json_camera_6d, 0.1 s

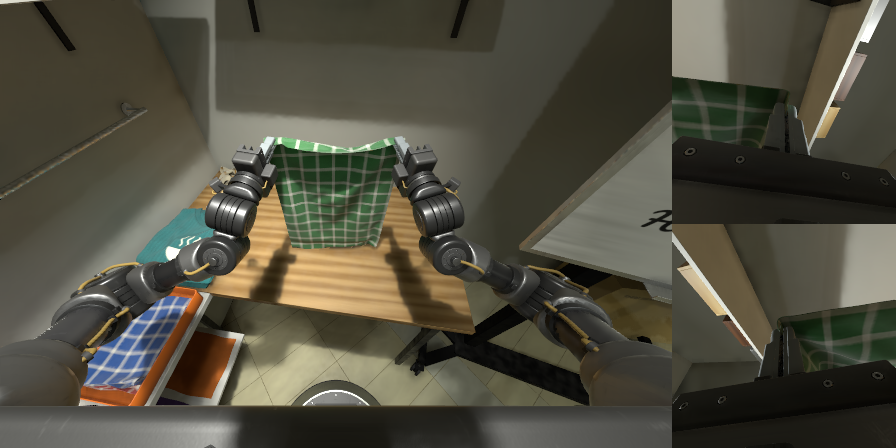R 151 -192 536, -21 -84 50, 0 51 86, 2. L -157 -192 537, 21 -84 50, 0 -51 -86, 2. Base. Head 0 49. Camera 768, 0 -66 -75
{"right": {"position": [0.151, -0.192, 0.536], "rotation": [0.978, -0.183, 0.105, 0.003, 0.511, 0.860], "gripper": 0.002}, "left": {"position": [-0.157, -0.192, 0.537], "rotation": [-0.979, -0.179, 0.101, 0.005, -0.511, -0.860], "gripper": 0.002}, "base": [0.000, 0.000, 0.000], "head": [0.000, 0.852]}

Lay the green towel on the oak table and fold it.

{"right": {"position": [0.151, -0.180, 0.522], "rotation": [0.978, -0.183, 0.103, -0.001, 0.489, 0.872], "gripper": 0.005}, "left": {"position": [-0.157, -0.180, 0.522], "rotation": [-0.979, -0.182, 0.096, 0.004, -0.480, -0.877], "gripper": 0.000}, "base": [0.000, 0.000, 0.000], "head": [0.000, 0.852]}
